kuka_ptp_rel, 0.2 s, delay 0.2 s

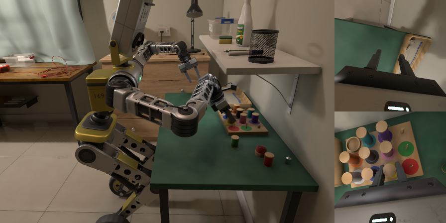R joints 80 37 -77 109 51 -87 69, 530 -128 764, 58 -1 -82, -2 -100 0, 29. L joints 134 76 -118 127 -91 78 -43, 408 294 830, 42 -3 -91, 90 -6 42, 49. Torso joints 174. Base. Camera 246 -1012 1212, -1 91 -42, 100 0 -3

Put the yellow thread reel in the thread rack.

R: PTP_REL {A1 -0.08, A2 -0.13, A3 0.25, A4 -0.41, A5 0.52, A6 -0.13, A7 0.24}
R: GRIP(39.1)
